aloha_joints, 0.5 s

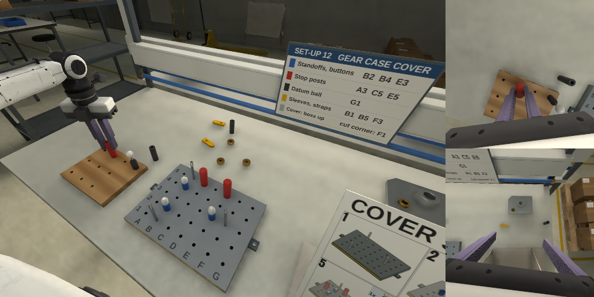R joints 124 64 -91 110 -81 105 -117, 438 -334 309, 28 -9 -95, -31 -95 0, 128. L joints 85 71 -86 68 89 -88 17, 465 566 70, 0 0 -100, 36 -93 0, 22. Torso joints 373. Base. Camera 148 31 499, 69 27 -67, 37 -93 0
[1.478, 1.247, -1.503, 1.188, 1.552, -1.543, 0.303, 0.17, 2.167, 1.114, -1.585, 1.913, -1.417, 1.839, -2.037, 1.00, 0.373, 0.000, 0.000, 0.000]

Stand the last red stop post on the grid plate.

[1.618, 1.257, -1.415, 1.294, 1.531, -1.770, 0.397, 0.00, 2.167, 1.115, -1.585, 1.913, -1.417, 1.839, -2.038, 1.00, 0.373, 0.000, 0.000, 0.000]
